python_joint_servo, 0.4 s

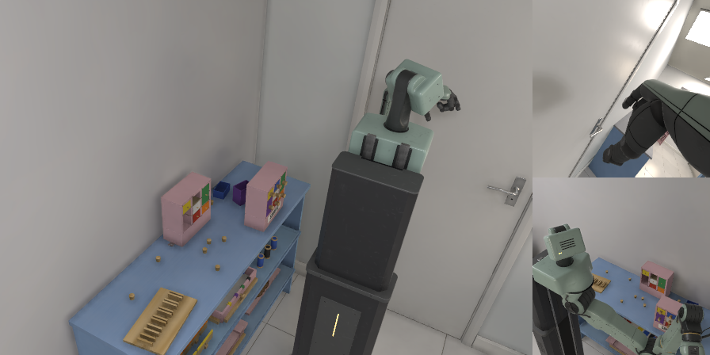R joints -12 54 113 -69 -108 21, 666 -89 559, 31 -41 -86, 31 -81 50, 66, tips 19 -2 148, 19 113 150, 8 52 89, -13 49 80. Torso joints 666. Base. Camera -1195 -140 1375, 76 32 -57, 43 -90 8
arm.servo_j([-0.209, 0.934, 1.973, -1.203, -1.885, 0.375])
arm.gripper.move(0.066)
arm.move_thumb(0.019, -0.002, 0.148)
arm.move_index(0.019, 0.113, 0.150)
arm.move_middle(0.008, 0.052, 0.089)
arm.move_ring(-0.013, 0.049, 0.080)
torso.move(0.666)
base.move(0.000, 0.000, 0.000)

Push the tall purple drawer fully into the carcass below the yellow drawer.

arm.servo_j([-0.211, 0.934, 1.968, -1.205, -1.884, 0.378])
base.move(0.009, 0.001, 0.145)
